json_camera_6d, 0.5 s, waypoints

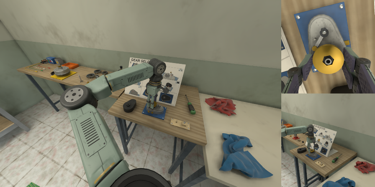R 80 59 618, 0 78 62, -56 52 -65, 52. Base. Camera 1357, 0 -78 -62
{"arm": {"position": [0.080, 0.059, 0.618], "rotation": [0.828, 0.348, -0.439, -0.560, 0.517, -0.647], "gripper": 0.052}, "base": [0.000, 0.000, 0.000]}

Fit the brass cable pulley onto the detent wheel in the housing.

{"arm": {"position": [0.080, 0.059, 0.618], "rotation": [0.828, 0.354, -0.435, -0.561, 0.527, -0.639], "gripper": 0.063}, "base": [0.000, 0.000, 0.000]}
